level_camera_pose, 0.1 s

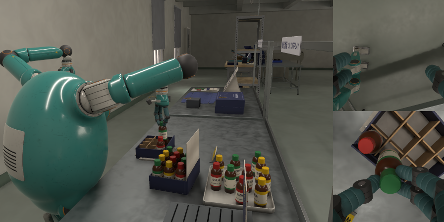R -26 386 1318, 1 100 0, -53 1 85, 15, tips 0 -16 145, 12 16 146, -12 15 146. L -587 270 1630, 0 100 0, 59 0 81, 90, tips 0 54 146, 12 -53 147, -12 -53 147. Base. Camera 558, 0 24 97, 100 2 0
R494597579501600500447501585015t500500500i500500500m500500500 L353568658500600500559500581090t500500500i500500500m500500500 B500500500

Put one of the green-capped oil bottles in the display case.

R494598579500600500447500585000t500516493i500486495m500488496
